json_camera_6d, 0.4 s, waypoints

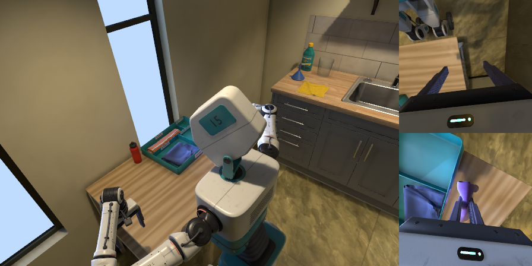R 103 36 1572, 2 77 63, 91 25 -34, 19. L -289 427 1015, 8 78 62, -66 51 -56, 110. Base. Camera 1132, -7 -78 -62
{"right": {"position": [0.103, 0.036, 1.572], "rotation": [0.417, -0.583, 0.697, 0.909, 0.246, -0.337], "gripper": 0.019}, "left": {"position": [-0.289, 0.427, 1.015], "rotation": [0.752, 0.361, -0.552, -0.655, 0.506, -0.561], "gripper": 0.110}, "base": [0.000, 0.000, 0.000]}

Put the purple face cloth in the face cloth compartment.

{"right": {"position": [0.125, 0.013, 1.636], "rotation": [0.610, -0.526, 0.592, 0.792, 0.377, -0.480], "gripper": 0.016}, "left": {"position": [-0.289, 0.427, 1.015], "rotation": [0.752, 0.361, -0.551, -0.654, 0.506, -0.562], "gripper": 0.110}, "base": [0.000, 0.000, 0.000]}
